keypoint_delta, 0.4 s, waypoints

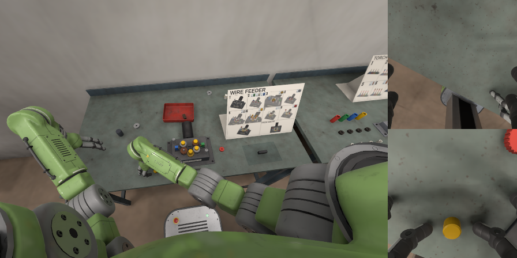R -214 811 258, 0 100 0, 79 0 61, 126, tips 18 -74 146, 18 73 147, -18 31 144, -18 -32 145. L -471 620 254, 0 100 0, 80 0 61, 126, tips 18 74 147, 18 -74 147, -18 -74 147, -18 74 147. Base. Head -8 58. Camera 825, 0 85 53, 100 0 0

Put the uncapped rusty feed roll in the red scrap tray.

R501471500t500500500i500500500m500500500r500501501 L500500500 B500500500 E499499
